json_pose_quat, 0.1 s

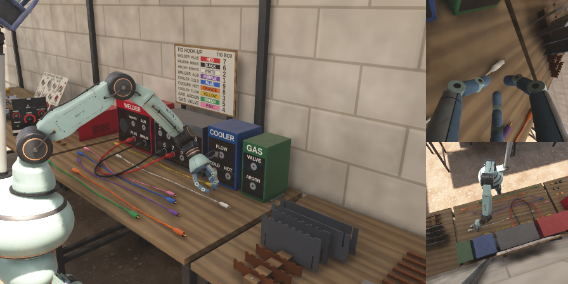R 526 -360 69, 1 -67 -74, -84 -40 36, 28, tips 0 -22 147, 20 11 146, -19 11 146. Base. Camera -529 -1393 782, 68 66 -33, 70 -71 1
{"arm": {"position": [0.526, -0.360, 0.069], "rotation": [0.315, 0.817, -0.448, 0.177], "gripper": 0.028, "thumb": [0.000, -0.022, 0.147], "index": [0.020, 0.011, 0.146], "middle": [-0.019, 0.011, 0.146]}, "base": [0.000, 0.000, 0.000]}

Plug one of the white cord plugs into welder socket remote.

{"arm": {"position": [0.527, -0.364, 0.067], "rotation": [0.314, 0.816, -0.452, 0.176], "gripper": 0.029}}
